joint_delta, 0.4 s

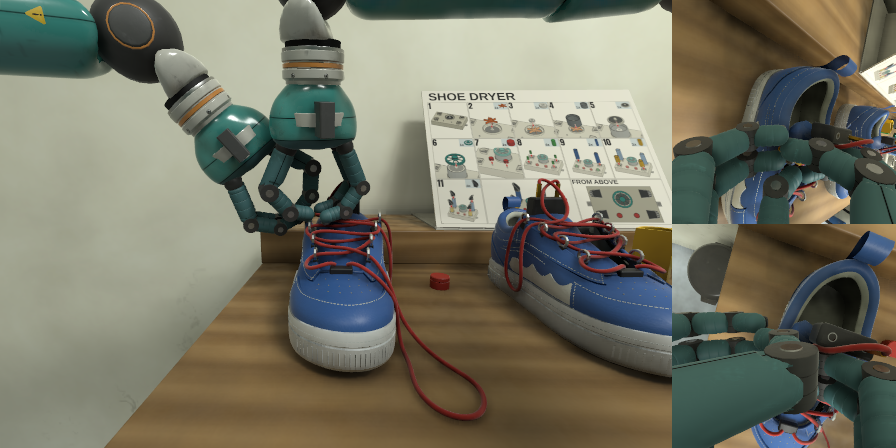R joints 118 38 -73 95 -99 90 -27, 532 24 102, 25 1 -97, 32 -94 7, 3, tips 0 -11 129, 12 9 130, -12 10 131. L joints 96 66 -61 112 -96 52 -7, 553 42 103, 31 -58 -75, 14 -75 64, 0, tips 0 6 128, 12 -5 129, -12 -6 130. Torso joints 379. Base. Head 0 10. Camera 188 0 159, 98 0 -17, 0 -100 0

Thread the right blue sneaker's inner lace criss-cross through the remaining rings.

R506519504539494504512510t500495500i500506501m500505500 L503499497505487504517500t500499499i500501500m500501499 B500500500 E501500
